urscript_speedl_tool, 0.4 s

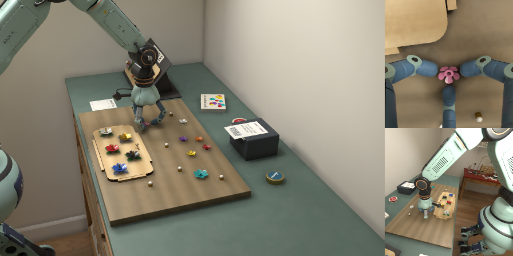R -147 736 1329, 0 100 0, 31 0 95, 33, tips 0 -24 133, 21 12 133, -21 12 132. Base. Camera 761, 0 49 87, 100 -1 0

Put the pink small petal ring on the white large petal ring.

speedl(in_tool([0.000, 0.000, 0.000, 0.00, 0.00, 0.00]), a=5)
rq_move(222)
set_thumb([0.000, 0.019, -0.001])
set_index([-0.019, -0.010, -0.002])
set_middle([0.016, -0.010, 0.000])
set_base([0.000, 0.000, 0.000])
